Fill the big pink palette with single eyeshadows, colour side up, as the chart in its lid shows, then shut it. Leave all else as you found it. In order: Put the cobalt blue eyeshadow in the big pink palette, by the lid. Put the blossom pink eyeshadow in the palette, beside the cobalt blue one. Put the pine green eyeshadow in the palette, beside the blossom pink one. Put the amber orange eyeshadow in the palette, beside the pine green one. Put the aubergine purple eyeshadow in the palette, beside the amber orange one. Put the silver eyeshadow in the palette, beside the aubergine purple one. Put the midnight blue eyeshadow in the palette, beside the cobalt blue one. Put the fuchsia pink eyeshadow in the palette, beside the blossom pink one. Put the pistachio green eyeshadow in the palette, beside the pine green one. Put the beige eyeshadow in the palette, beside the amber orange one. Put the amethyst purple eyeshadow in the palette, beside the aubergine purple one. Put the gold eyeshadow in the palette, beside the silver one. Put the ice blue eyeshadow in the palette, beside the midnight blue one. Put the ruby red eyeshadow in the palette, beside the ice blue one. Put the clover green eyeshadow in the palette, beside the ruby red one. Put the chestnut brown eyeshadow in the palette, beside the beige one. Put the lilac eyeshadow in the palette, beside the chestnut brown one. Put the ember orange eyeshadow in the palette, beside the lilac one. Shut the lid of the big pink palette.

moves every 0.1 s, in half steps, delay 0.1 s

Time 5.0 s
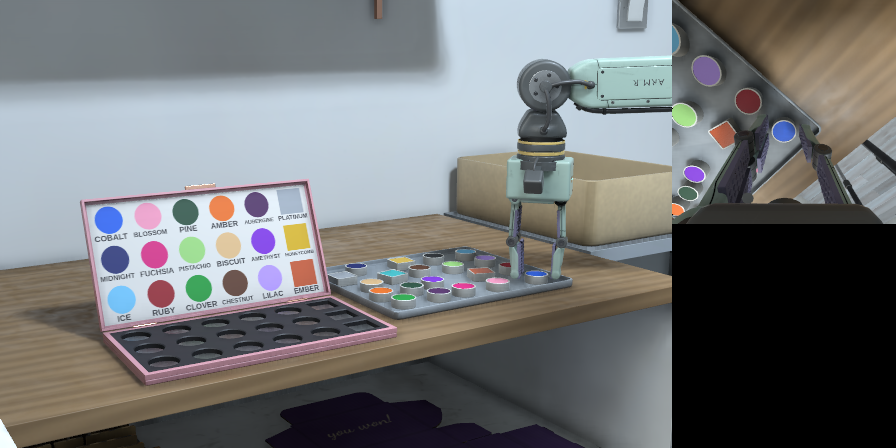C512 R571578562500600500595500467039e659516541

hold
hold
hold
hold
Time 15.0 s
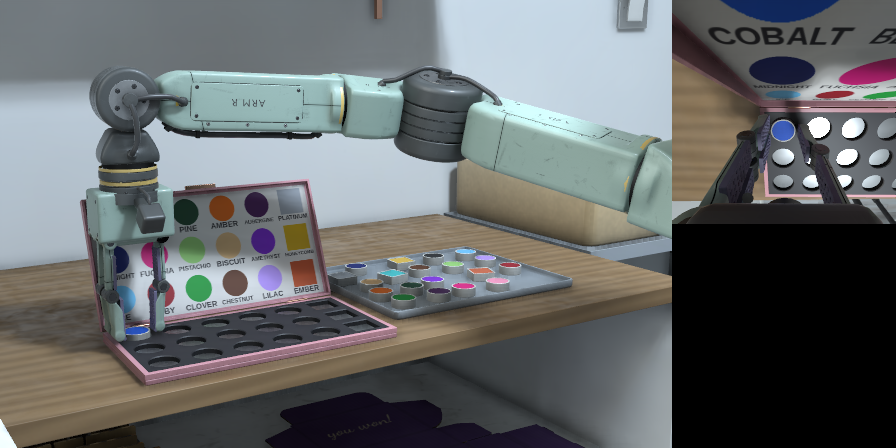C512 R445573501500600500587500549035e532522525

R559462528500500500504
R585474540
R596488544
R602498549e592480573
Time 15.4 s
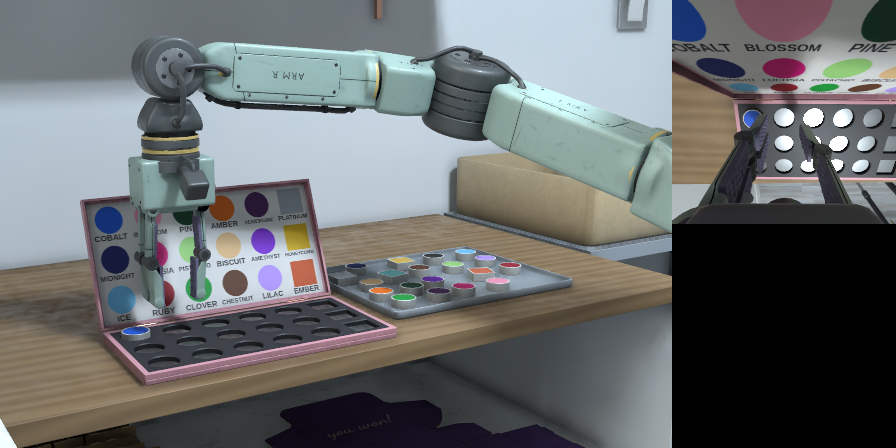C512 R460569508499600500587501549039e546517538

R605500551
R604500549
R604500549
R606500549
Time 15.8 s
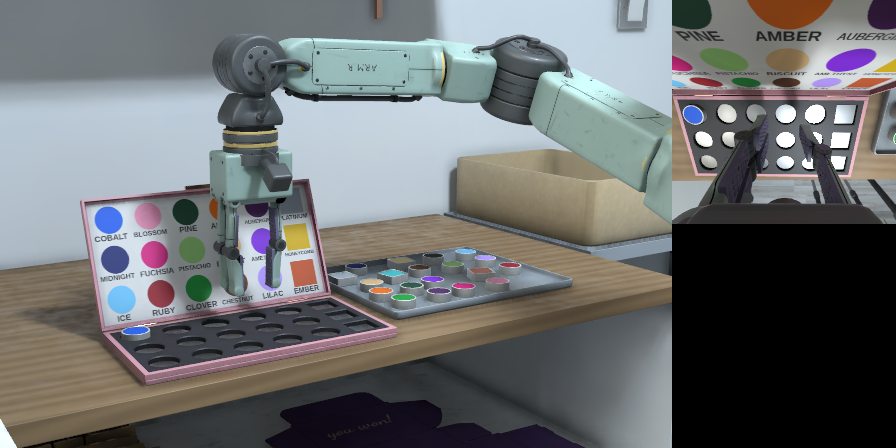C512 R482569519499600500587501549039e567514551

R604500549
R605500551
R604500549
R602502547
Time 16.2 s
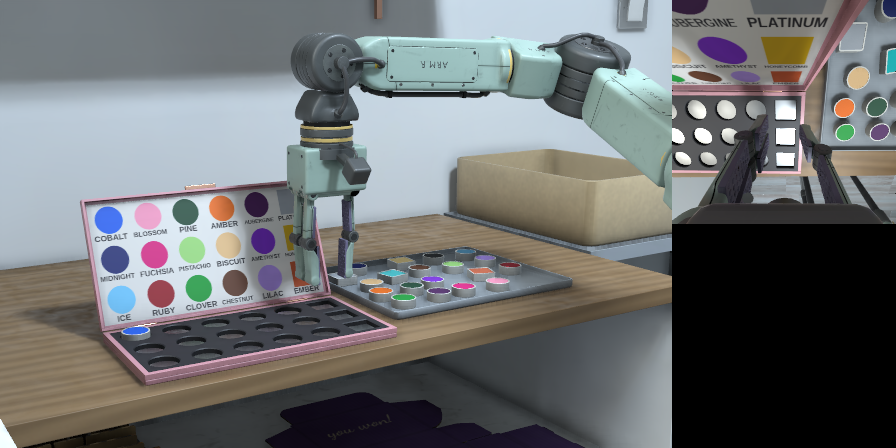C512 R503568529499600500587501549039e589514558

R604502549
R604500549
R604500549
R604500549
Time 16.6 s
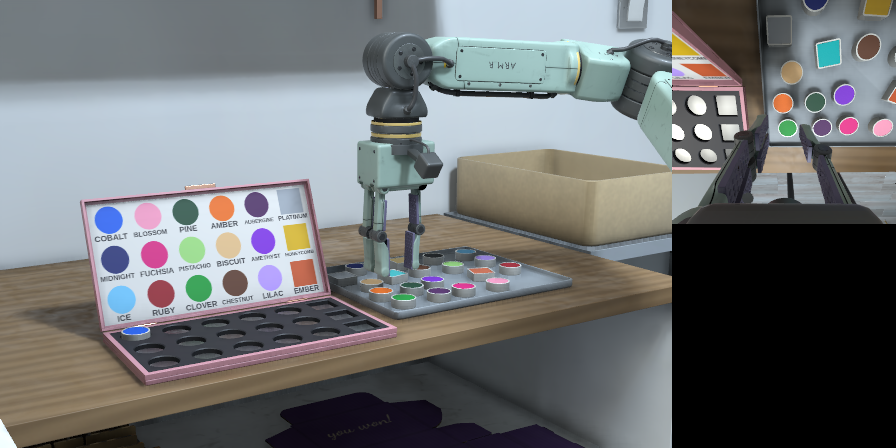C512 R525568539499600500587501549039e613516560

R604502549
R602504549
R598506548e601516471
R585514540
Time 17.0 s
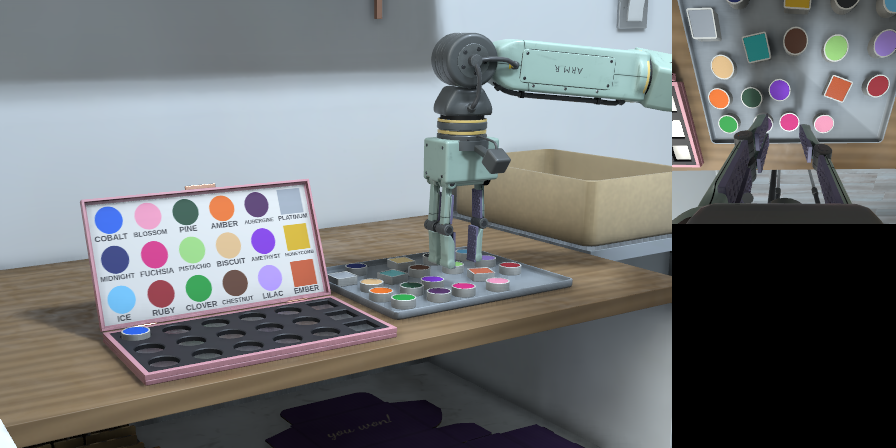C512 R546569549499600500587501549039e636521555

R565520531
R539524518
R513520508
R502514500
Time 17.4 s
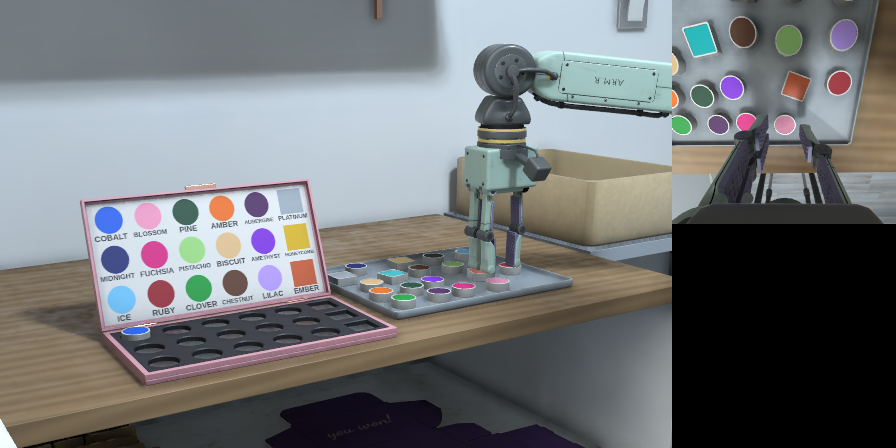C512 R556573553499600500587501549039e646524552

hold
R500500500
hold
R498502500
R500512500
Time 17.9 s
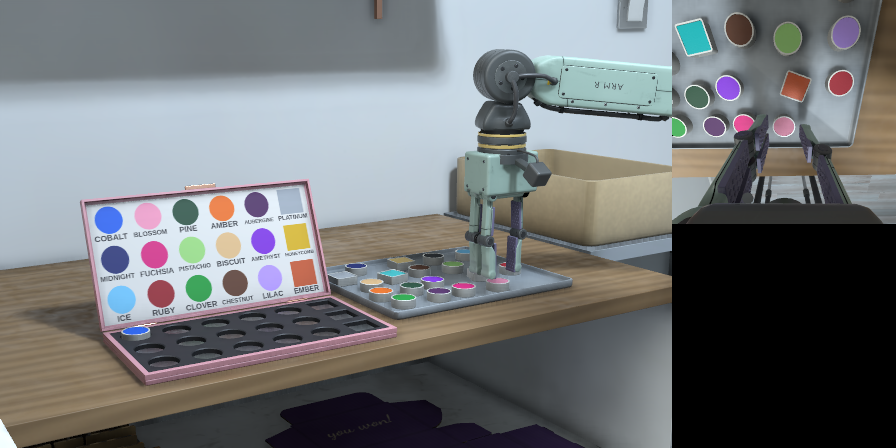C512 R556574553500600500587500549039e645525552

R500522500
R500520500
R500512500500500500488
hold
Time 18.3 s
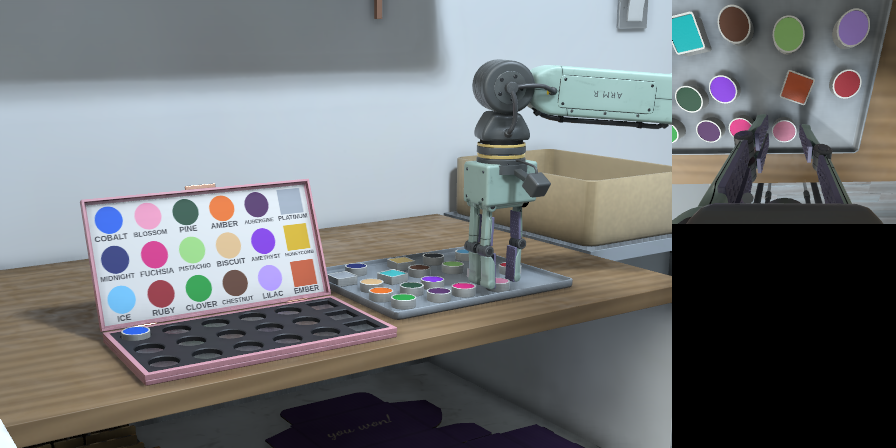C512 R556578553500600500587500549039e646526553

hold
R500498500
hold
hold
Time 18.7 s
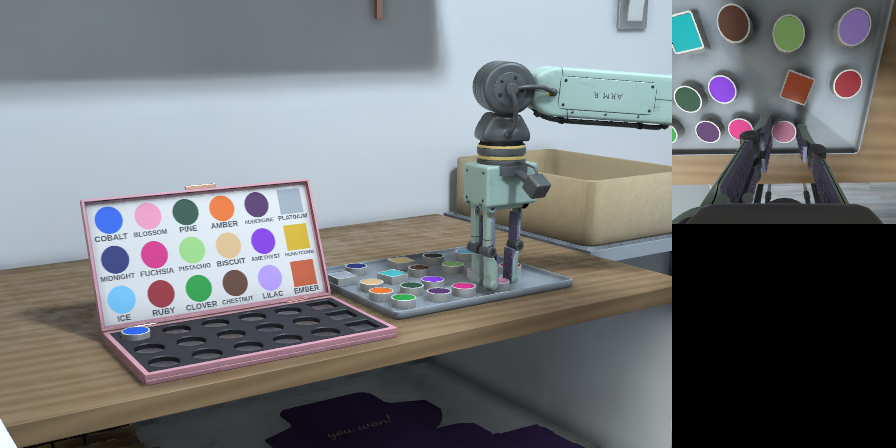C512 R556578553500600500587500549030e646526553

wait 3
R498482500
R493466497
R470456486
R444460474
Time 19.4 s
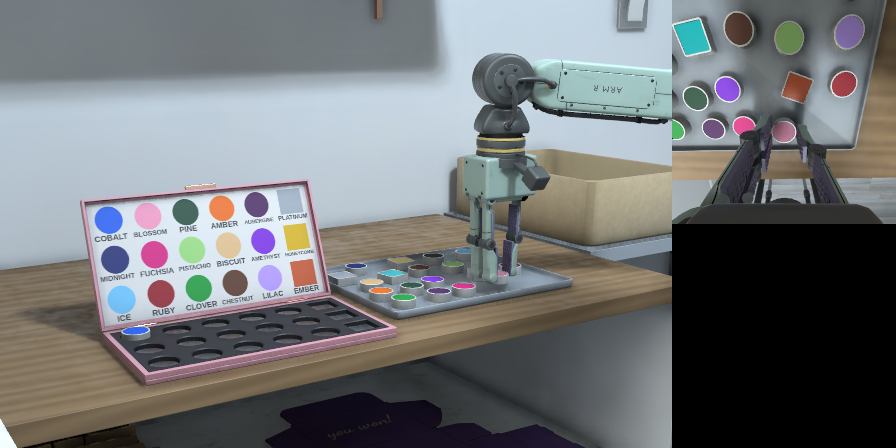C512 R555573553500600500587500548030e643523553

R417472462
R404486454
R396496451
R396500451
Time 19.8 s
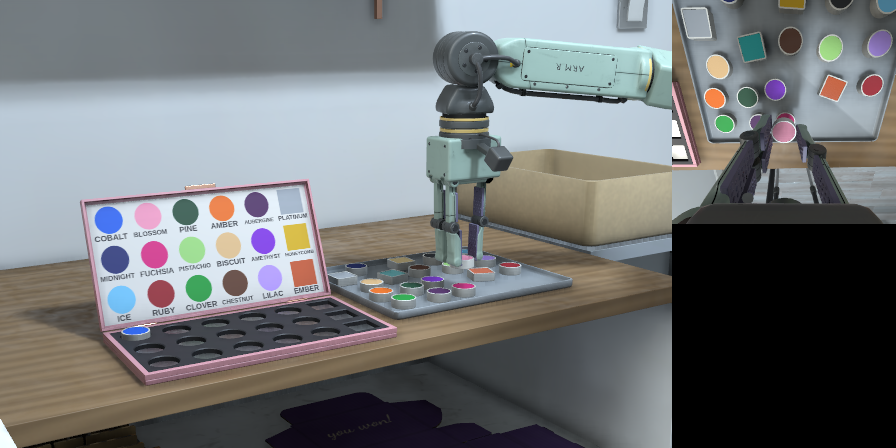C512 R537568545500600500587500549030e622517559

R398500453
R398500453
R396500453
R398500455
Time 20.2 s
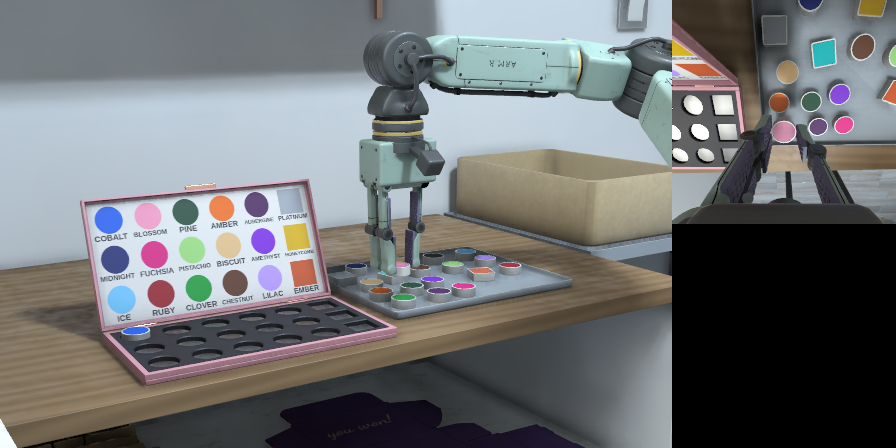C512 R515568534501600500587500549030e599514560

R396500453
R396502453
R396500451
R400500452
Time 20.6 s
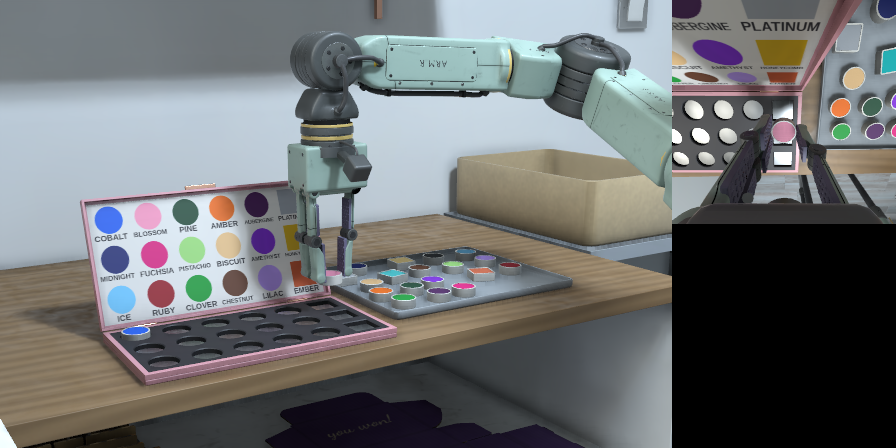C512 R493568525501600500587500549030e575514555

R398500453
R398502455
R394502453
R398506455
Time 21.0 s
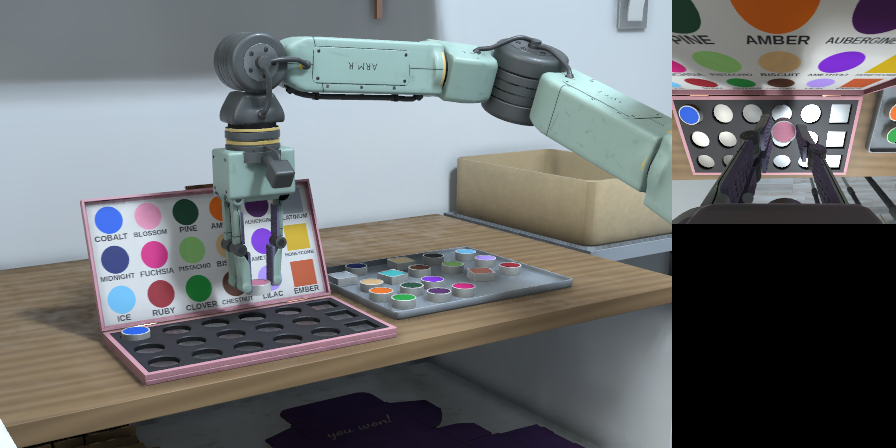C512 R472568514501600500587500548030e554515544

R413514460
R435524471
R463524485
R485522496
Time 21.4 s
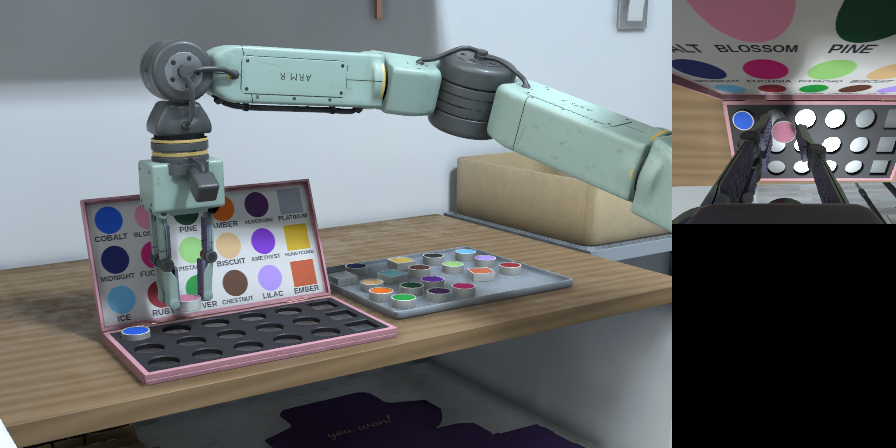C512 R455572506500600500587500549030e541519534

R498512502
hold
hold
hold
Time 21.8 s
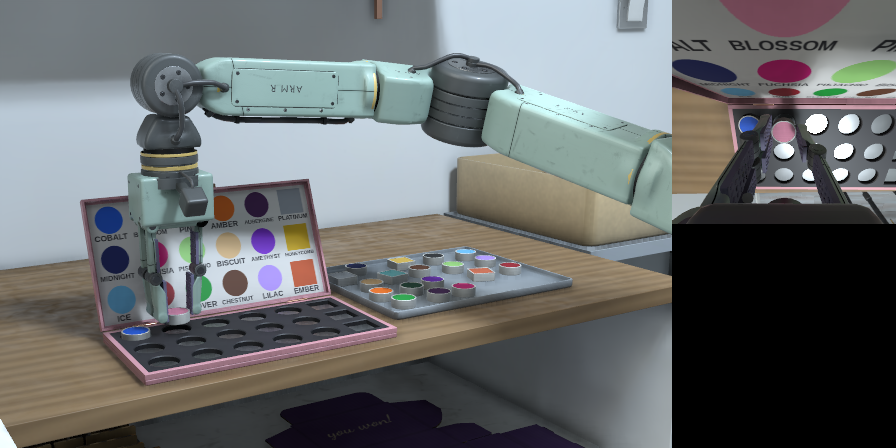C512 R455573507500600500587500549030e541520535

R500508500
R500516500
R500520500
R500516502
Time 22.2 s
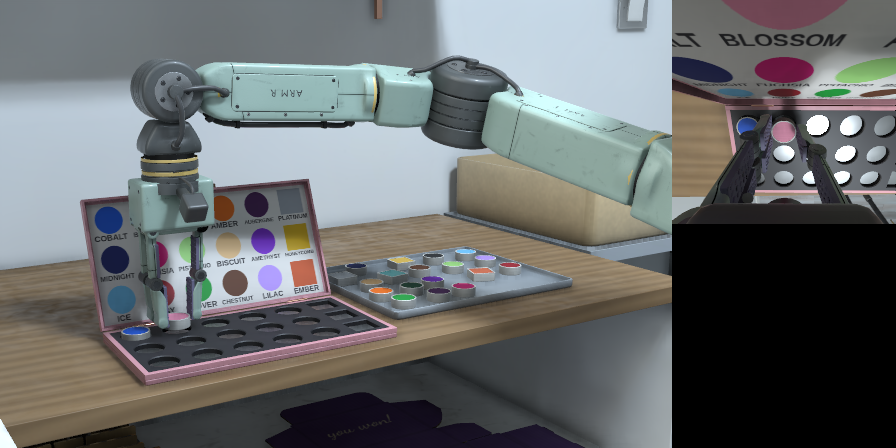C512 R455576507500600500587500549030e541521535

R500510500
hold
hold
hold
R500500500500498498510
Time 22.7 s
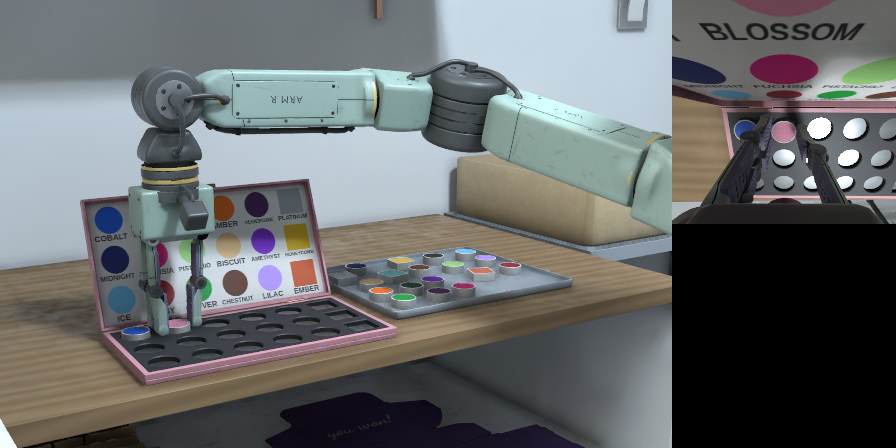C512 R455577507500600500587500549030e541521535

R500500500500498498505
R500500500500500500500
hold
hold
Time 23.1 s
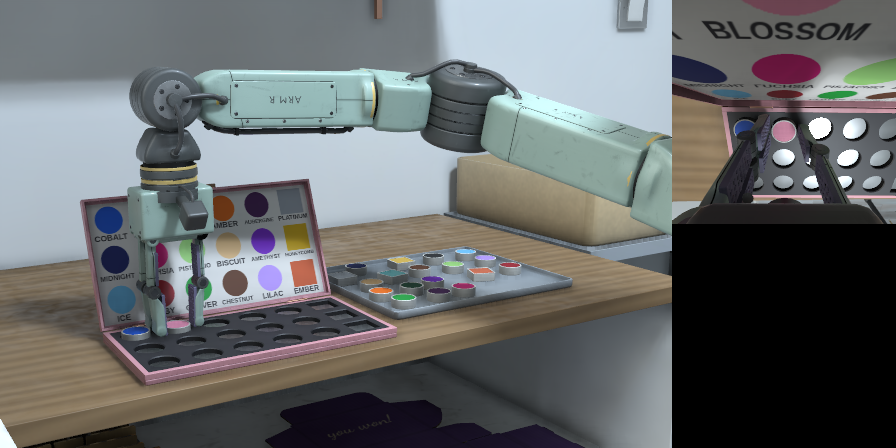C512 R455577507500600500587500549035e540521535

hold
R500484500
R507468503500502500500
R529458516500510500500
R555464532500520500504e554464536
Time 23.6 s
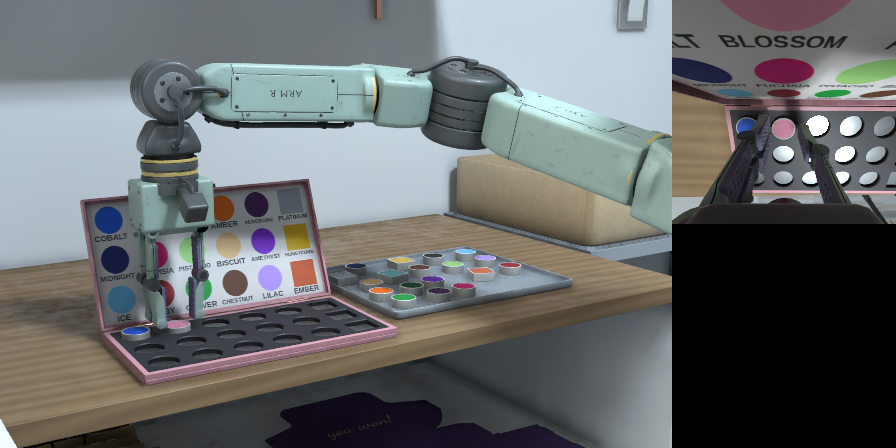C512 R456573507500600500588500548035e543519536

R578476547500526500500e574468552
R593488553500528500500
R597496556500528498500
R597498554500526498500
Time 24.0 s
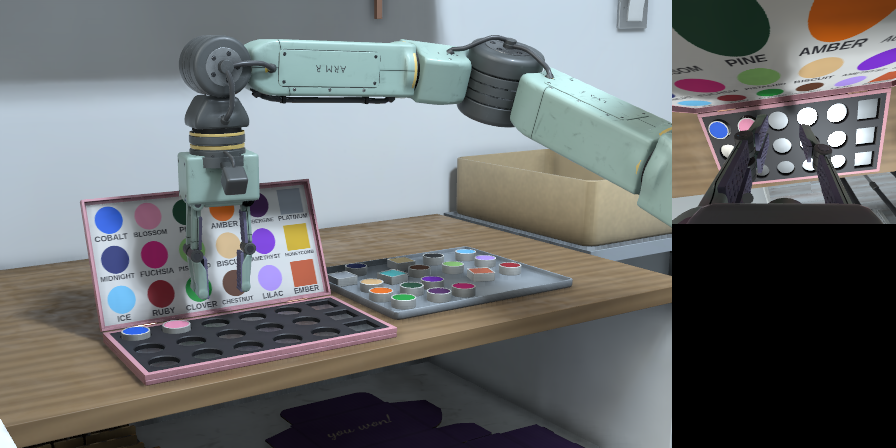C512 R472569517499600500595501531039e560513548

R599500556500526498500
R597500554498526498500
R597500556498528498500
R595500554500526498500e598520534
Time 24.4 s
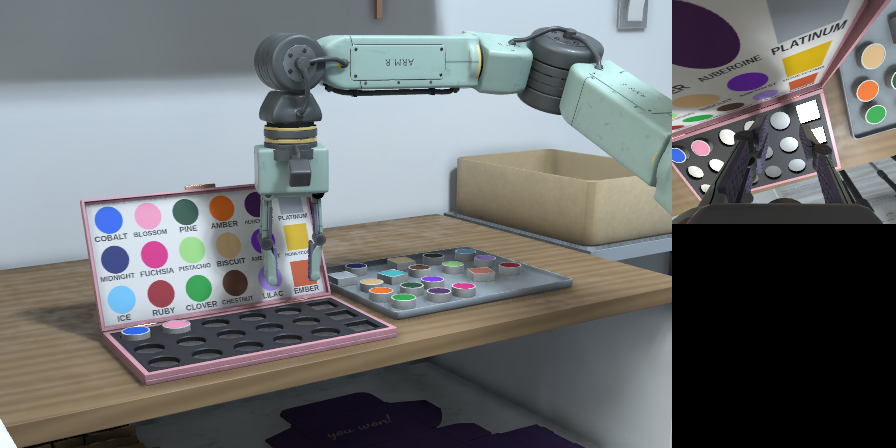C512 R493568528500600500599500513039e582511556

R597500556500526498500e599528530
R596502558500526498500
R594502559500526498500
R592502559500528498500
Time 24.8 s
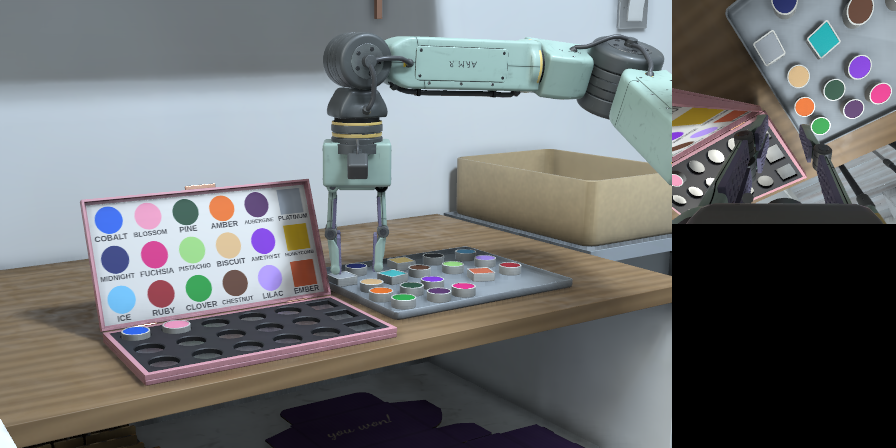C512 R513569540500600500600500493039e604515560

R571512552500526500500
R549524541500524498500
R526528524500516498500
R509524509
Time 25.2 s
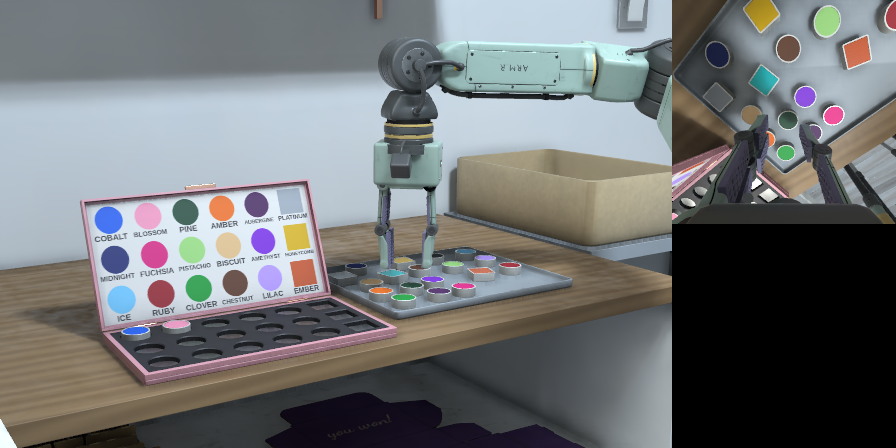C512 R526572550500600500597500476039e616516560

hold
hold
R498500500
hold
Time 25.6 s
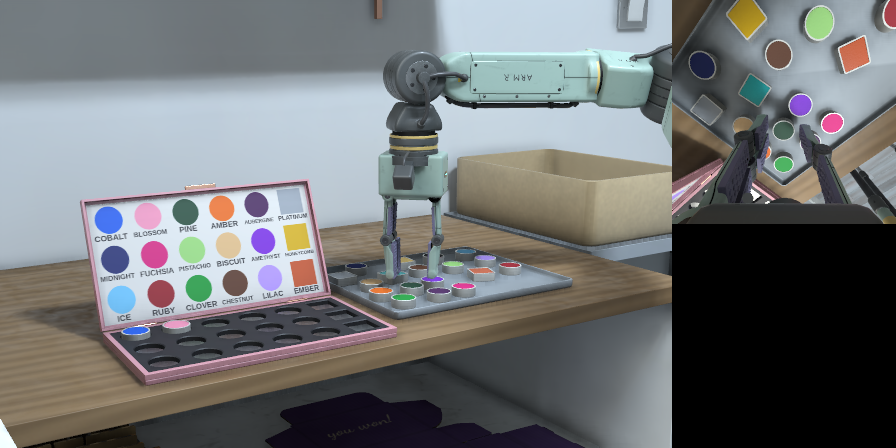C512 R526574550500600500597500475039e616517560

R500502500
R500512500
R500524500
R500522500
R500510500500500500488
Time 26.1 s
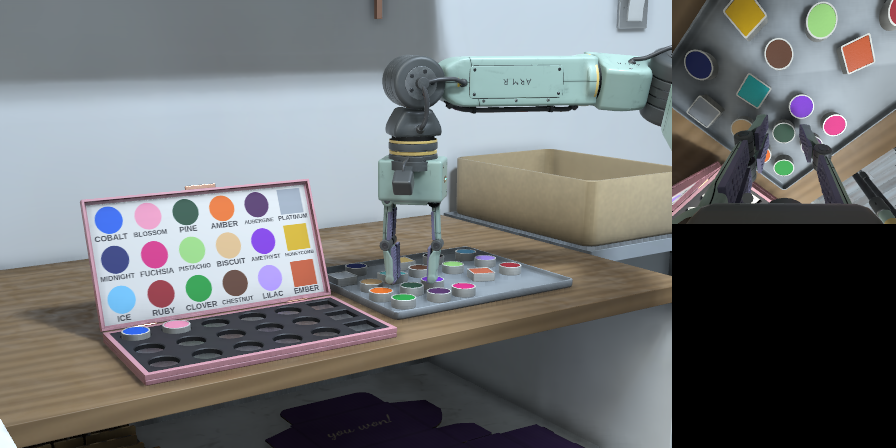C512 R527577550500600500597500475039e616519560

hold
hold
hold
hold
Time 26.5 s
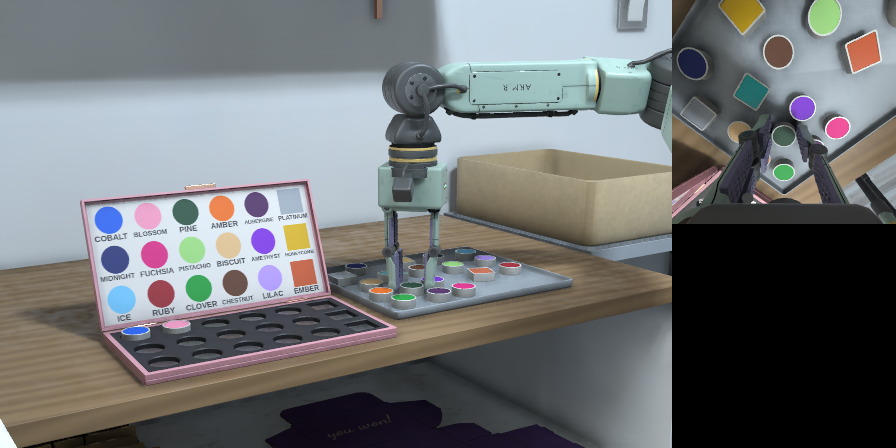C512 R527578550500600500597500475031e616519560

hold
hold
R500482500
R495464497500498500500
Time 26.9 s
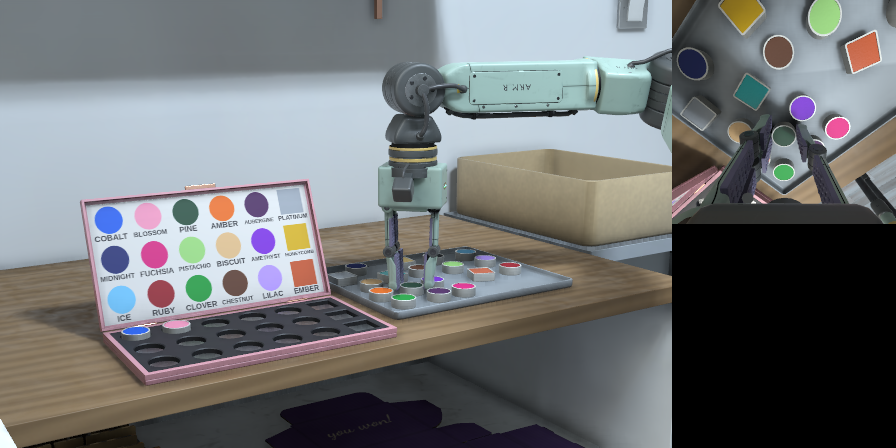C512 R527577550500600500597499475031e616518560

R481454483500488500500
R462456465500476500500
R436470451500470500500
R415488444500470500500
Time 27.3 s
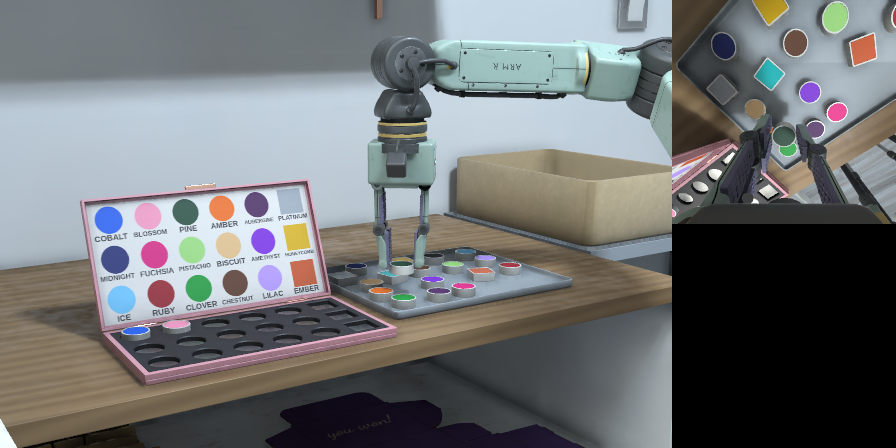C512 R519568544500600500599500488031e608515560

R402500442500470500500
R401502446500470502500
R403500446500470502500
R403500446500470502500
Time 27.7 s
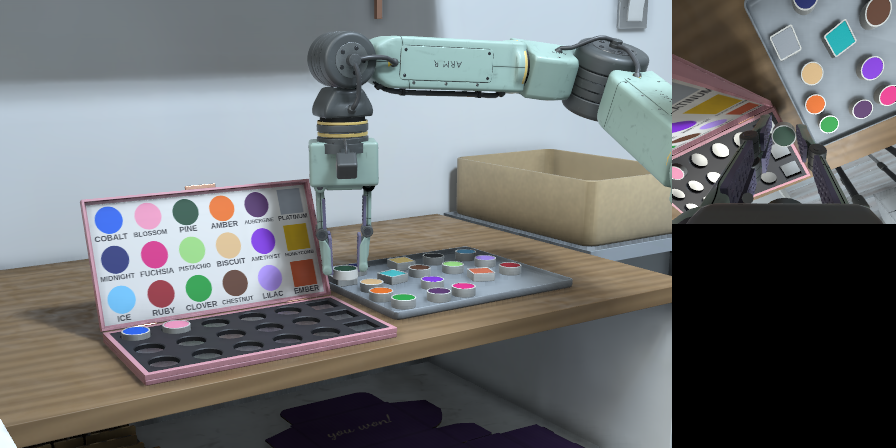C512 R499568532501600500600499510031e585515558

R401500446500470502500
R401502448500470502500
R401504448500470502500
R403506450500470502500
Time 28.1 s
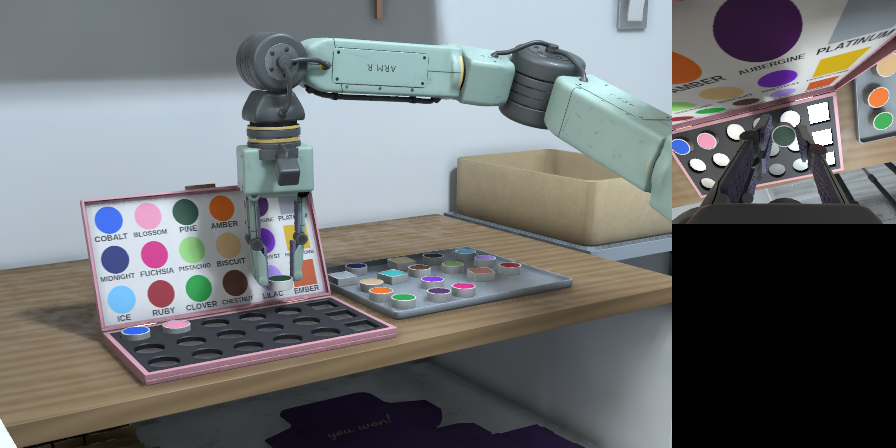C512 R478568521501600500595499532031e562517550

R419514460500470502500
R436522467500472502500
R465524483500482502500
R485522494
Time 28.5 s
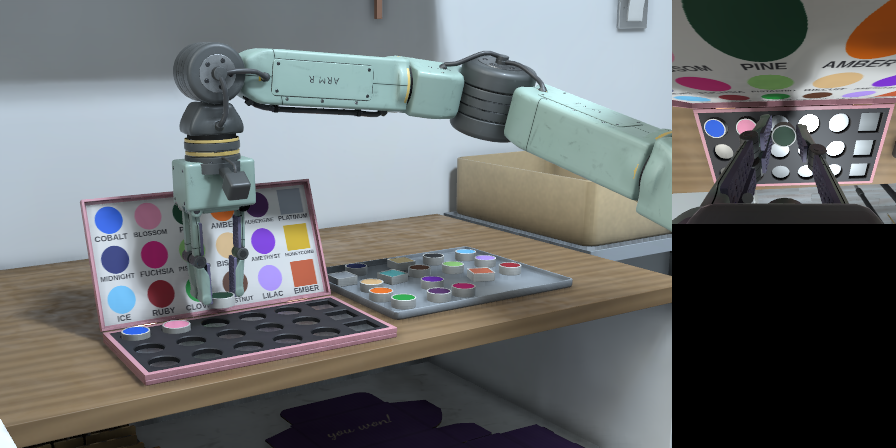C512 R465572514501600500588499548031e549520543

hold
R500504500
hold
hold
R500508500
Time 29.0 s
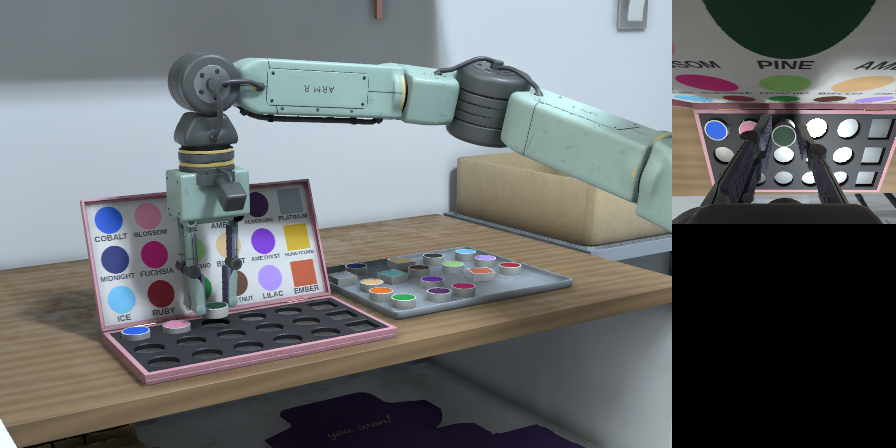C512 R464574514500600500587500549031e549521543

R500516500
R500520502
R500516502
hold
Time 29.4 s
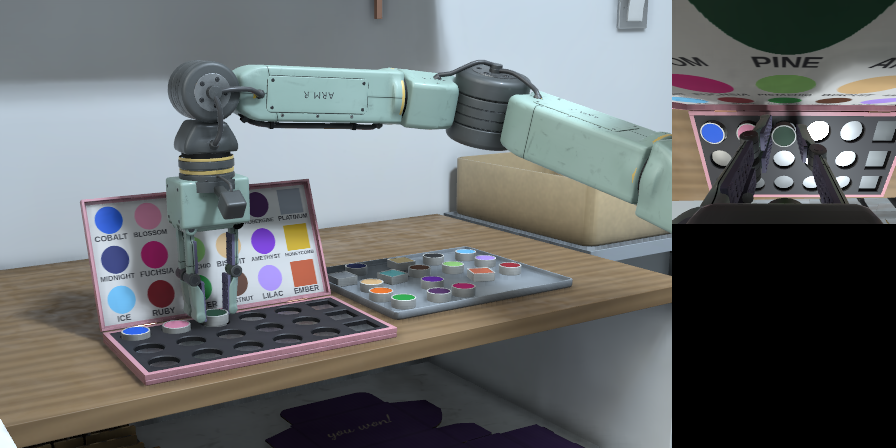C512 R464577514500600500587500549031e549523544

hold
hold
R500500500500500500510
R500500500500500500504
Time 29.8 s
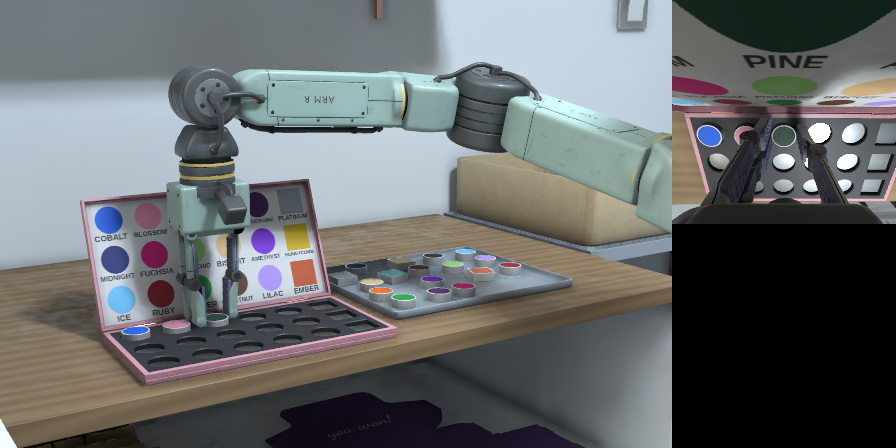C512 R464577514500600500587500549031e549523544

hold
hold
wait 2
R502484500
R507470503
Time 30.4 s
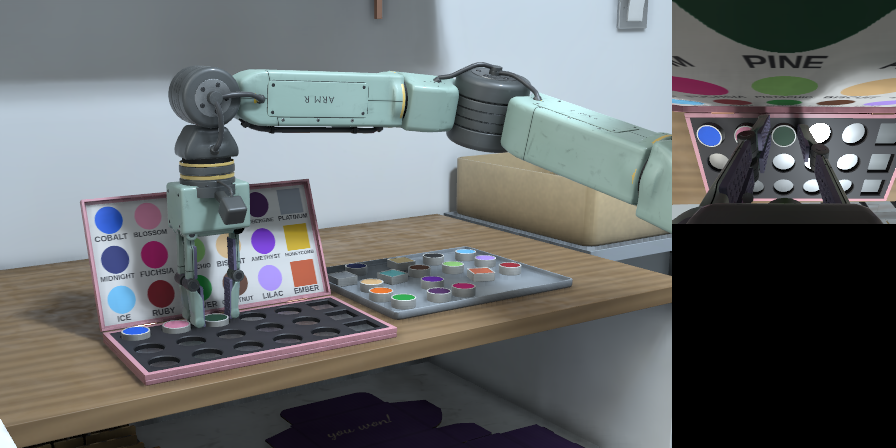C512 R465576514500600500587500549035e549522544

R526460514
R551462529500500500504
R573474542
R586486550
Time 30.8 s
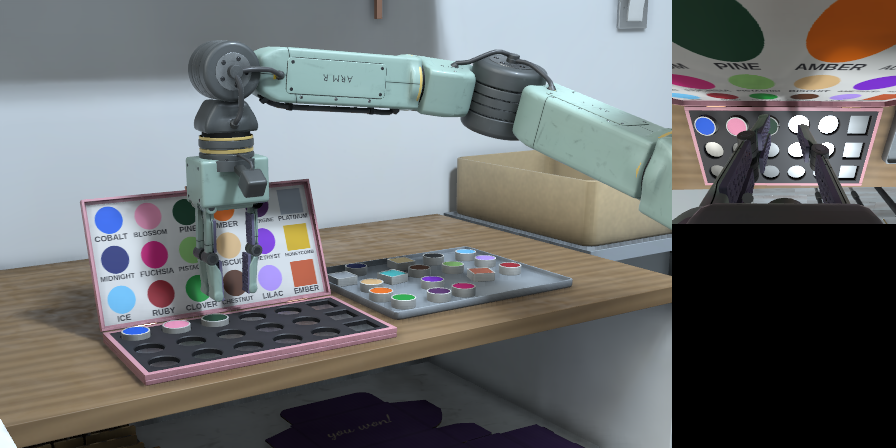C512 R474569519500600500587500549038e559518549

R591496551
R595500552
R595500552
R593500551
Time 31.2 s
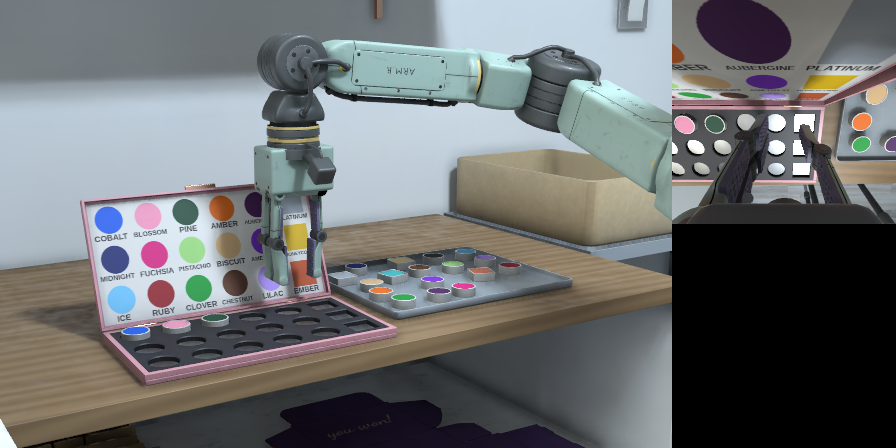C512 R495568531500600500587500549039e579518557

R595504551
R591508551
R575514543
R560522534
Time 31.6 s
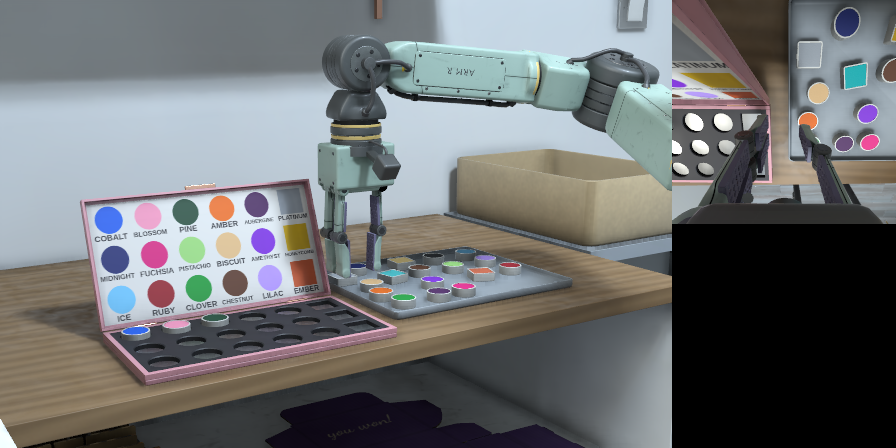C512 R511570540500600500587500549039e599520561

R531524518
R513522506
hold
R500504500
